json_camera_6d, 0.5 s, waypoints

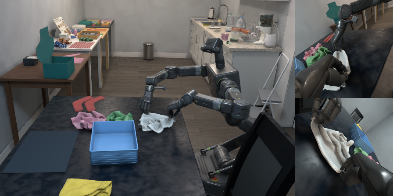R -3 95 2041, -15 94 30, -18 27 -94, 0, tips 16 43 122, 21 58 125, 4 57 124, -12 54 122, -28 56 109. L 174 111 1920, 0 80 60, 87 30 -40, 0, tips 16 -43 123, 21 -58 126, 4 -55 125, -12 -51 122, -27 -53 110. Base. Camera 1632, 2 -93 -37
{"right": {"position": [-0.003, 0.095, 2.041], "rotation": [0.972, 0.198, -0.127, -0.180, 0.274, -0.945], "gripper": 0.000, "thumb": [0.016, 0.043, 0.122], "index": [0.021, 0.058, 0.125], "middle": [0.004, 0.057, 0.124], "ring": [-0.012, 0.054, 0.122], "little": [-0.028, 0.056, 0.109]}, "left": {"position": [0.174, 0.111, 1.920], "rotation": [0.493, -0.520, 0.697, 0.870, 0.295, -0.395], "gripper": 0.000, "thumb": [0.016, -0.043, 0.123], "index": [0.021, -0.058, 0.126], "middle": [0.004, -0.055, 0.125], "ring": [-0.012, -0.051, 0.122], "little": [-0.027, -0.053, 0.110]}, "base": [0.000, 0.000, 0.000]}

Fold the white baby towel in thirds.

{"right": {"position": [0.000, 0.018, 2.016], "rotation": [0.934, 0.256, -0.250, -0.307, 0.214, -0.928], "gripper": 0.000, "thumb": [0.016, 0.046, 0.122], "index": [0.020, 0.053, 0.124], "middle": [0.004, 0.055, 0.124], "ring": [-0.012, 0.052, 0.122], "little": [-0.027, 0.055, 0.109]}, "left": {"position": [0.160, 0.065, 1.897], "rotation": [0.540, -0.417, 0.731, 0.837, 0.361, -0.411], "gripper": 0.000, "thumb": [0.016, -0.048, 0.121], "index": [0.020, -0.052, 0.124], "middle": [0.004, -0.054, 0.124], "ring": [-0.012, -0.051, 0.122], "little": [-0.027, -0.053, 0.110]}, "base": [0.000, 0.000, 0.000]}
